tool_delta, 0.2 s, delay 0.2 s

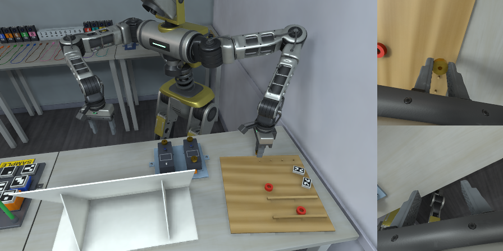R -358 641 761, 0 100 0, -99 0 12, 68. L 261 700 685, 0 100 0, 2 0 100, 23. Base. Camera 772, -2 63 77, 100 2 0

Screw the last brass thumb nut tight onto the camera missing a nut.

R500500500500500500500 L595486488500500418488 B500500500
